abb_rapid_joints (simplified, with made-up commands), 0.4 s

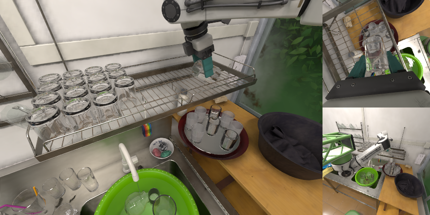R joints 35 113 -100 81 97 -99 -47, 945 -98 818, 1 -39 -92, -100 0 -2, 59. Torso joints 611. Base. Head -15 38. Camera 526 172 1015, 76 -21 -62, -26 -97 0
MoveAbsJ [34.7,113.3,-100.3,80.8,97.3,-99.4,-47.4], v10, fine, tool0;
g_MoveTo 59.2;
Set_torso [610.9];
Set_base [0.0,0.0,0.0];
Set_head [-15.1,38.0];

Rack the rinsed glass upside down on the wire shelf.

MoveAbsJ [39.8,112.5,-91.4,82.7,106.9,-95.1,-40.2], v100, fine, tool0;
g_MoveTo 49.4;
Set_base [0.1,0.1,0.0];
